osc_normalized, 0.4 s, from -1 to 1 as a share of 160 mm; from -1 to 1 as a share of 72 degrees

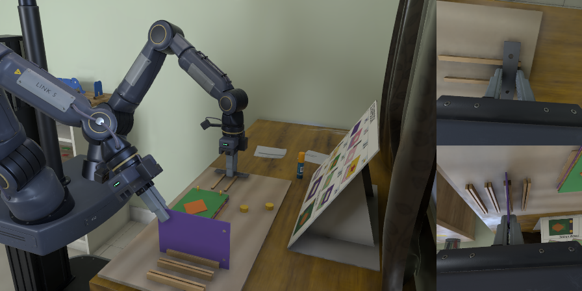R 498 -233 105, 64 -1 -77, 1 100 0, 2. L 502 191 26, 0 0 -100, 1 100 0, 23. Base. Camera 837 -817 510, -33 88 -35, 93 36 1

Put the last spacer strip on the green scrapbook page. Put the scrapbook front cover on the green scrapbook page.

[0.000, 0.000, 0.000, 0.000, 0.000, 0.000, 1.00, -0.002, -0.066, 0.160, 0.000, 0.000, 0.000, 1.00, 0.000, 0.000, 0.000]
